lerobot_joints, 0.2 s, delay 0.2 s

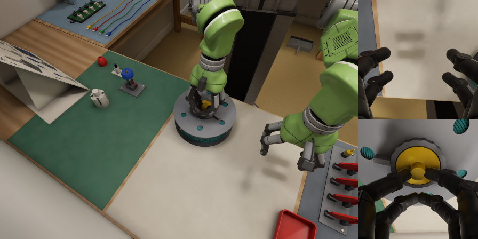R joints -18 -31 62 88 119 141 63, 435 -114 95, 20 -5 -98, 22 98 0, 14, tips 18 -15 146, 18 15 146, -18 6 142, -18 -5 142. L joints -11 -7 82 32 129 136 -140, 527 114 116, 0 0 -100, -17 -99 0, 73, tips 19 44 147, 18 -44 147, -18 -44 146, -18 44 146. Torso joints 766. Base. Camera 771 -59 576, -49 -20 -85, -29 96 -5
{"right_j1.pos": -17.6, "right_j2.pos": -30.6, "right_j3.pos": 62.5, "right_j4.pos": 87.9, "right_j5.pos": 119.1, "right_j6.pos": 140.6, "right_j7.pos": 63.1, "right_grip.pos": 11, "right_thumb_x.pos": 18.3, "right_thumb_y.pos": -14.8, "right_thumb_z.pos": 145.7, "right_index_x.pos": 18.4, "right_index_y.pos": 14.9, "right_index_z.pos": 145.7, "right_middle_x.pos": -18.4, "right_middle_y.pos": 5.5, "right_middle_z.pos": 142.2, "right_ring_x.pos": -18.4, "right_ring_y.pos": -5.1, "right_ring_z.pos": 142.3, "left_j1.pos": -10.6, "left_j2.pos": -7.3, "left_j3.pos": 82.4, "left_j4.pos": 31.9, "left_j5.pos": 129.1, "left_j6.pos": 136.0, "left_j7.pos": -140.1, "left_grip.pos": 58, "left_thumb_x.pos": 18.7, "left_thumb_y.pos": 44.3, "left_thumb_z.pos": 146.5, "left_index_x.pos": 18.4, "left_index_y.pos": -44.4, "left_index_z.pos": 146.6, "left_middle_x.pos": -18.4, "left_middle_y.pos": -44.2, "left_middle_z.pos": 146.4, "left_ring_x.pos": -18.4, "left_ring_y.pos": 43.8, "left_ring_z.pos": 146.1, "t1.pos": 765.7, "forward.pos": 0.0, "left.pos": 0.0, "turn_left.pos": 0.0}

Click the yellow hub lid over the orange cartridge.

{"right_j1.pos": -17.5, "right_j2.pos": -31.1, "right_j3.pos": 64.9, "right_j4.pos": 87.0, "right_j5.pos": 117.4, "right_j6.pos": 142.7, "right_j7.pos": 61.2, "right_grip.pos": 15, "right_thumb_x.pos": 18.3, "right_thumb_y.pos": -17.7, "right_thumb_z.pos": 145.8, "right_index_x.pos": 18.4, "right_index_y.pos": 18.1, "right_index_z.pos": 146.0, "right_middle_x.pos": -18.4, "right_middle_y.pos": 8.3, "right_middle_z.pos": 142.5, "right_ring_x.pos": -18.4, "right_ring_y.pos": -7.9, "right_ring_z.pos": 142.5, "left_j1.pos": -10.5, "left_j2.pos": -7.3, "left_j3.pos": 82.2, "left_j4.pos": 31.9, "left_j5.pos": 129.2, "left_j6.pos": 135.8, "left_j7.pos": -140.0, "left_grip.pos": 58, "left_thumb_x.pos": 18.9, "left_thumb_y.pos": 44.4, "left_thumb_z.pos": 146.5, "left_index_x.pos": 18.4, "left_index_y.pos": -45.4, "left_index_z.pos": 146.5, "left_middle_x.pos": -18.4, "left_middle_y.pos": -45.0, "left_middle_z.pos": 146.4, "left_ring_x.pos": -18.4, "left_ring_y.pos": 44.1, "left_ring_z.pos": 146.1, "t1.pos": 766.0, "forward.pos": 0.1, "left.pos": 0.0, "turn_left.pos": 0.0}
